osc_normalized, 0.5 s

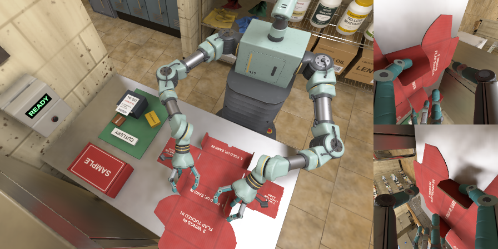R 746 -107 81, 69 32 -65, -72 39 -57, 85, tips 0 -46 146, 50 32 147, -40 23 146. L 749 86 91, 69 -32 -65, 69 57 45, 85, tips 0 46 147, 52 -31 147, -40 -23 147. Base. Camera 892 56 985, -40 -27 -88, -46 88 -7

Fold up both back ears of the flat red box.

[0.007, 0.052, 0.090, 0.159, 0.074, -0.144, -0.11, 0.000, 0.000, 0.000, -0.066, -0.065, -0.005, 0.000, 0.000, 0.000, 0.014, -0.096, -0.198, -0.326, 0.159, 0.304, -0.12, 0.000, 0.000, 0.000, -0.071, 0.043, -0.006, 0.000, 0.000, 0.000, 0.002, 0.000, 0.000]
